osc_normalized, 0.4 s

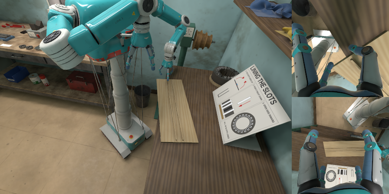R 402 -124 1282, 0 0 -100, 0 100 0, 126, tips 0 -73 123, 72 0 123, 0 72 123, -72 0 123. L 251 281 940, 0 -1 -100, 65 76 -1, 58, tips 0 36 123, 96 0 109, 0 -36 123, -93 0 111. Base. Camera 804 -490 1605, -50 50 -71, 69 73 3

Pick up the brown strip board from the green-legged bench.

[0.000, 0.000, 0.000, 0.000, 0.000, 0.000, -1.00, 0.000, 0.000, 0.000, 0.000, 0.000, 0.000, 0.000, 0.000, 0.000, 0.000, 0.000, 0.000, 0.244, -0.050, 0.003, 0.000, 0.004, -0.087, 0.06, 0.000, 0.000, 0.000, 0.000, 0.000, 0.000, 0.000, 0.000, 0.000, 0.000, 0.000, 0.000, 0.000, 0.000, 0.000]
